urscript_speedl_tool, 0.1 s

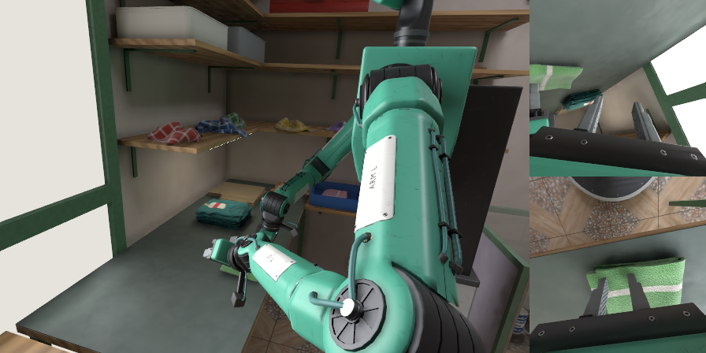R 23 556 901, -15 99 6, -29 2 -96, 30. L -103 422 675, -53 48 70, -82 -50 -28, 46. Base. Camera 1387, 1 28 96, 100 -5 0

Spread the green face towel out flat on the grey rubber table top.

speedl(in_tool([-0.007, -0.025, 0.003, 0.00, 0.00, 0.00]), a=5) # right
rq_move(185) # right
speedl(in_tool([0.000, 0.000, 0.000, 0.00, 0.00, 0.00]), a=5) # left
rq_move(149) # left
set_base([0.000, 0.000, 0.00])
